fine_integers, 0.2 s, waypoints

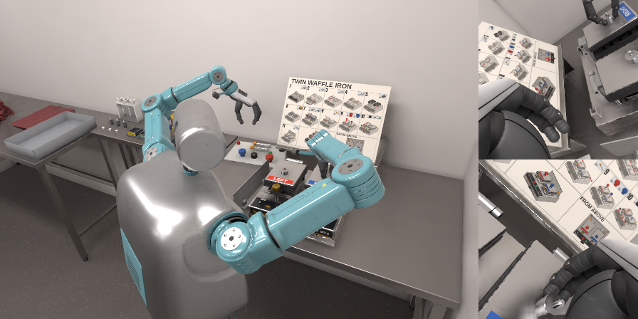R 561 -38 190, 3 1 -100, 91 41 3, 19, tips 15 30 124, 25 63 126, 7 65 126. L 490 338 292, 0 0 -100, -76 65 0, 36, tips 15 -21 124, 23 -72 125, 6 -72 125. Base. Camera -189 -718 909, 43 73 -54, 83 -55 -9
56069,-3772,19015,16915,26270,365,1890,1492,3025,12421,2470,6340,12563,694,6490,12555,48955,33754,29200,13196,-28482,-25,3552,1536,-2143,12424,2327,-7198,12529,645,-7192,12498,0,0,0

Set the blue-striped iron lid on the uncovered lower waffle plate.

56076,-3776,18715,16883,26233,373,389,1950,6244,11105,2120,4595,11902,571,4709,11751,48892,33740,29231,13198,-28484,-20,3509,1575,-2138,12437,2324,-7272,12525,649,-7199,12494,8,-12,-3
